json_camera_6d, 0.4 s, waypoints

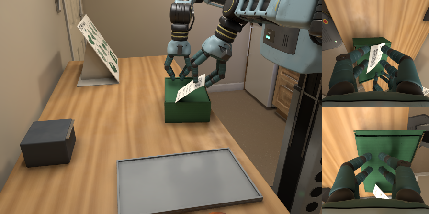R 62 -118 994, -3 90 44, 100 3 0, 13, tips 19 -15 131, 19 14 132, -19 15 131, -19 -15 132. L 124 -88 815, -39 80 46, -92 -31 -24, 24, tips 19 20 131, 19 -20 131, -19 -23 131, -19 19 131. Base. Camera 1322, -2 -90 -44
{"right": {"position": [0.062, -0.118, 0.994], "rotation": [0.013, -0.438, 0.899, 1.000, 0.030, 0.000], "gripper": 0.013, "thumb": [0.019, -0.015, 0.131], "index": [0.019, 0.014, 0.132], "middle": [-0.019, 0.015, 0.131], "ring": [-0.019, -0.015, 0.132]}, "left": {"position": [0.124, -0.088, 0.815], "rotation": [0.051, 0.518, -0.854, -0.920, -0.309, -0.242], "gripper": 0.024, "thumb": [0.019, 0.020, 0.131], "index": [0.019, -0.020, 0.131], "middle": [-0.019, -0.023, 0.131], "ring": [-0.019, 0.019, 0.131]}, "base": [0.000, 0.000, 0.000]}

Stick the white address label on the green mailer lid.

{"right": {"position": [0.111, -0.113, 1.023], "rotation": [0.012, -0.440, 0.898, 1.000, 0.022, -0.003], "gripper": 0.013, "thumb": [0.019, -0.014, 0.131], "index": [0.019, 0.015, 0.132], "middle": [-0.019, 0.015, 0.131], "ring": [-0.019, -0.014, 0.131]}, "left": {"position": [0.117, -0.093, 0.819], "rotation": [0.112, 0.481, -0.869, -0.874, -0.369, -0.317], "gripper": 0.008, "thumb": [0.019, 0.012, 0.128], "index": [0.019, -0.008, 0.127], "middle": [-0.019, -0.010, 0.127], "ring": [-0.019, 0.007, 0.127]}, "base": [0.000, 0.000, 0.000]}
